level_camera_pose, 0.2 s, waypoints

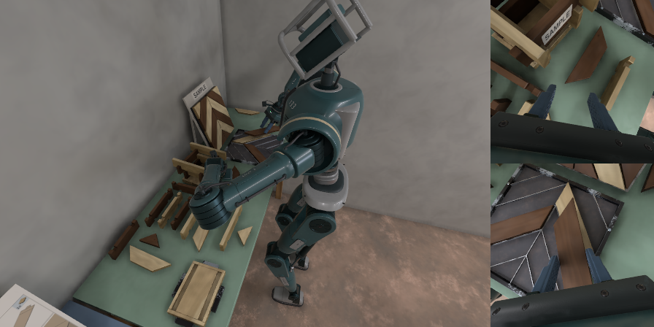R 101 760 1235, -50 86 -12, -35 -8 93, 47. L -119 745 765, 0 87 49, 100 0 0, 56. Base. Camera 837, -1 64 77, 100 2 0
R525690559450586488465492593047 L470686441500587549600500500056 B500500500

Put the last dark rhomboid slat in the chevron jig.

R524693553451586484457492590037 L467687428502587548600500495056
